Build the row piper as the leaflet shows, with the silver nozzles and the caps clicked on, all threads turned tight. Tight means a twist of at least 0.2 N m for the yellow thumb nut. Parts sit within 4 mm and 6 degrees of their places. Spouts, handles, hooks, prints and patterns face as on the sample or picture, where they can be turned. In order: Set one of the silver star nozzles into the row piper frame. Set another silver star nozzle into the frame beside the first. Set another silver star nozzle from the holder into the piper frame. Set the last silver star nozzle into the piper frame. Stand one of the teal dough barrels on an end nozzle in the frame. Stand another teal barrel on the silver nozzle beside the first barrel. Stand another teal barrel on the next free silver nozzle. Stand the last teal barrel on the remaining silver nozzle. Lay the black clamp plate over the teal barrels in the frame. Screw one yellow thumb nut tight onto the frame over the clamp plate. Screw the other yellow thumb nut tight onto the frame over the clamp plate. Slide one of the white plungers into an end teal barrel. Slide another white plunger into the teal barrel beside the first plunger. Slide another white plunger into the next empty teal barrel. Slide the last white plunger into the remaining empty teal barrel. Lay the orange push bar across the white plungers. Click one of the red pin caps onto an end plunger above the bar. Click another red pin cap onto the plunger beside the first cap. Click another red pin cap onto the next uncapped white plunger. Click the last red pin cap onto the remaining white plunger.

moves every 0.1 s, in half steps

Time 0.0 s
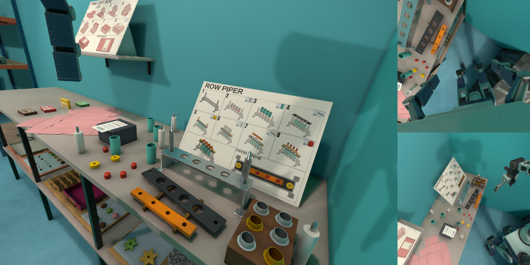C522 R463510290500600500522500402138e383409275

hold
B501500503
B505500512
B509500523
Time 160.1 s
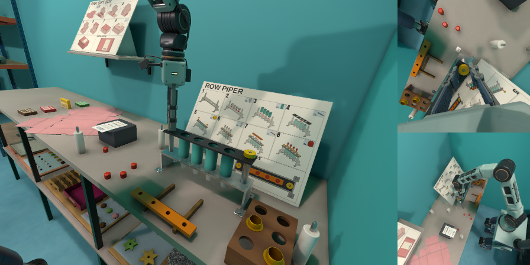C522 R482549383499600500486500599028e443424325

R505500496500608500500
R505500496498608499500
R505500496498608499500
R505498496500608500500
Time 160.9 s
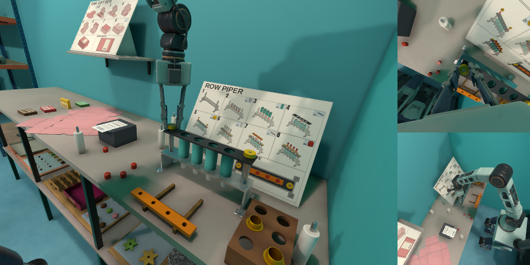C522 R483549383500600501599500513028e434423334

R501498494500608500500
R501498494499608502500
R501498494499606502500
R499498493499608502500e477502526
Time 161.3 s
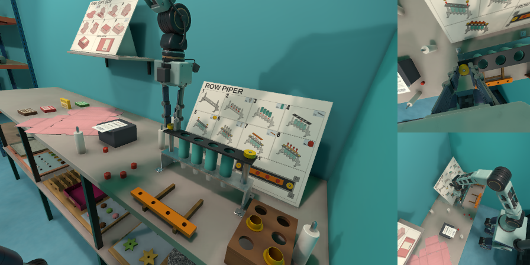C522 R483549383500600501585500447028e430423338

R498498495499606502500
R498498495501606503500
R497498496501604503500
R497498496501608503500
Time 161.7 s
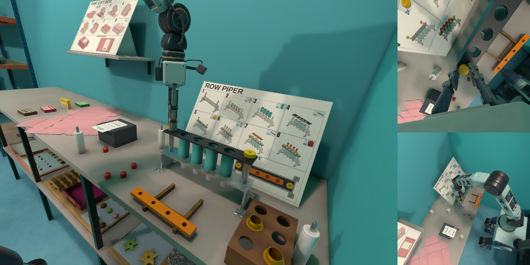C522 R483549382501600500513500401028e426424343

R497498496501608503500
R496498498502606501500
R496498498502606501500
R498498499502606501500
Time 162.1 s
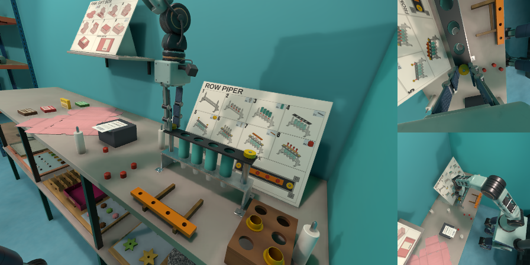C522 R483549382500600500438500421028e422425348

R498498499502606501500
R497498501502606501500
R497498501500604500500
R499498502500606500500
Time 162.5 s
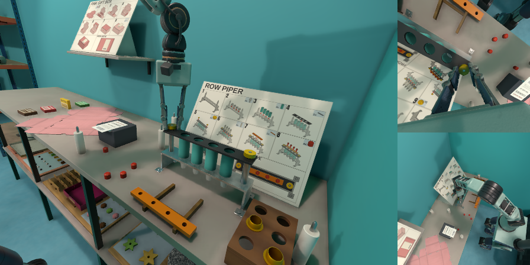C522 R483549382500600500402500479028e417428353

R499498502500604500500e474520531
R499498502500604500500
R501498503500600500500
R502498501502590501500
